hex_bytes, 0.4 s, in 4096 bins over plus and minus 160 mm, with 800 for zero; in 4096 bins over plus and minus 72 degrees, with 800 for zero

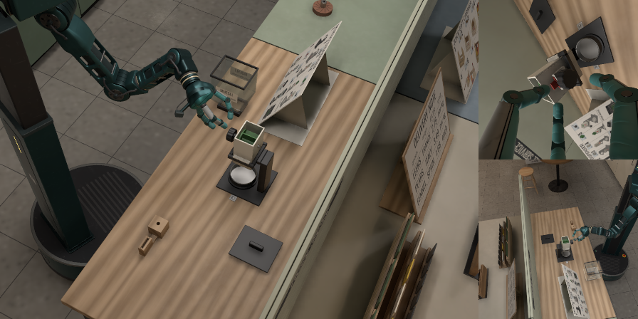R 20 1456 1192, 67 66 -34, 10 38 92, 58, tips 0 -25 154, 56 33 152, -19 11 153. Base. Camera 1733, 4 81 58, 100 -5 0

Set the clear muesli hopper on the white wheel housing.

7E484E7B37E47F07E29FD8007937F66D275E80D77E84E7FF800800800
